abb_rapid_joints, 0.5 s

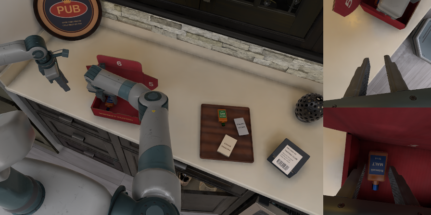R joints 68 -11 -96 55 63 -73 71, 642 173 30, 17 0 -99, 3 -100 1, 52. L joints 77 58 -88 108 79 -76 -3, 585 336 178, 9 -8 -99, -80 -60 -2, 33. Torso joints 937. Base. Camera 14 -276 1151, 50 14 -85, 26 -96 -1
T_ROB_R: MoveAbsJ [67.5,-11.2,-96.2,55.3,62.6,-73.0,70.7], vmax, fine, tool0;
T_ROB_R: g_MoveTo 51.9;
T_ROB_L: MoveAbsJ [77.2,58.4,-88.5,107.9,79.4,-76.4,-2.8], vmax, fine, tool0;
T_ROB_L: g_MoveTo 32.6;
Set_torso [937.1];
Set_base [0.0,0.0,0.0];

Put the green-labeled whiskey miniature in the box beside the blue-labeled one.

T_ROB_R: MoveAbsJ [74.7,1.2,-92.7,79.0,65.7,-82.2,78.3], vmax, fine, tool0;
T_ROB_L: MoveAbsJ [77.3,58.3,-88.5,108.0,79.4,-76.5,-2.6], vmax, fine, tool0;
Set_base [0.0,-0.1,0.0];
